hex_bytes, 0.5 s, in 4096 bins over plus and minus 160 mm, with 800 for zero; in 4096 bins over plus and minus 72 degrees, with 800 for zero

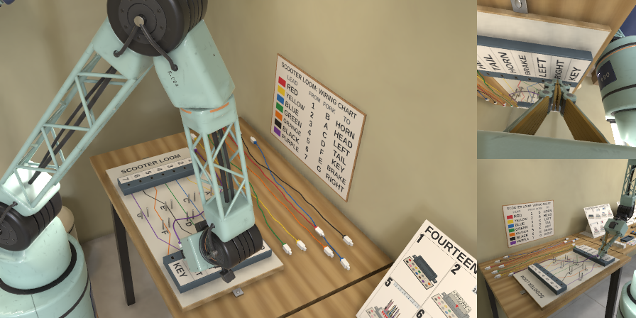R -95 959 890, -33 73 59, -87 0 -49, 0. Camera 1029, 2 59 81, 100 -4 0

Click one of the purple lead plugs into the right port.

7DD8007D9800800800FFF
